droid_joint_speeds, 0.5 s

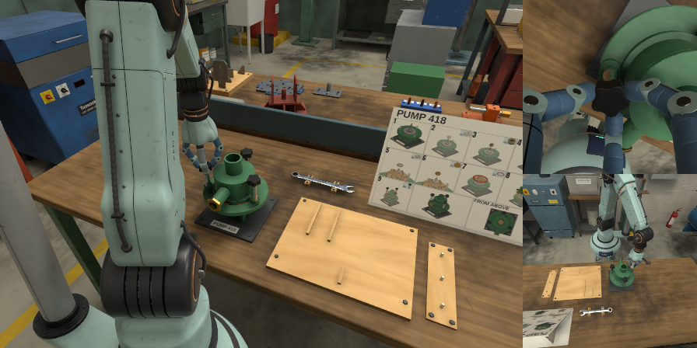R joints -27 7 119 -5 47 117, 341 177 163, 0 0 -100, 6 -100 0, 27, tips 0 -22 145, 19 11 146, -14 13 146. Torso joints 273. Base. Camera -199 -261 653, 71 35 -61, 43 -90 -2

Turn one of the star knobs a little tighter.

[0.00, 0.01, -0.02, 0.00, 0.01, 0.07, 0.72, -0.002, -0.076, 0.036, 0.092, 0.036, 0.056, -0.070, 0.080, 0.061, 0.000, 0.000, 0.000, 0.000]
